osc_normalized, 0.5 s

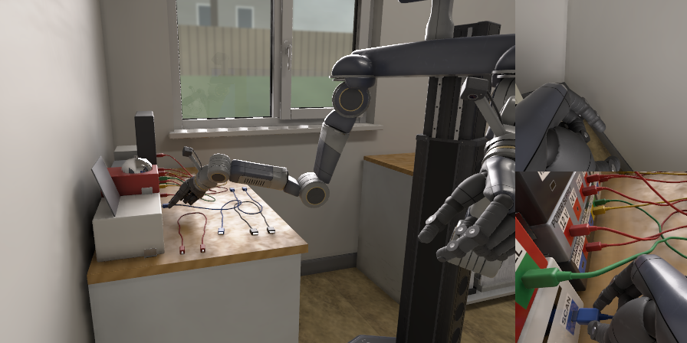R 472 -609 803, 65 -36 -67, -55 -83 -9, 4, tips 12 33 124, 15 60 126, 7 45 63, -10 43 55, -22 42 51. L 526 266 995, 56 -47 -68, -65 -76 -1, 18, tips 15 -24 124, 15 -71 125, 6 -43 74, -10 -40 66, -21 -39 60. Base. Camera 934 437 1175, -60 -76 -23, -79 62 0

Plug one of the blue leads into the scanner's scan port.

[0.040, 0.003, 0.005, -0.027, -0.249, -0.041, 1.00, 0.012, 0.065, -0.051, 0.019, -0.057, -0.056, 0.000, 0.000, 0.000, 0.000, 0.000, 0.000, 0.000, 0.000, 0.000, 0.000, 0.000, 0.000, 0.000, 0.000, 0.000, 0.61, 0.000, 0.000, 0.000, 0.000, 0.000, 0.000, 0.000, 0.000, 0.000, 0.000, 0.000, 0.000, 0.000, 0.000, 0.000, 0.000, 0.000, 0.000]
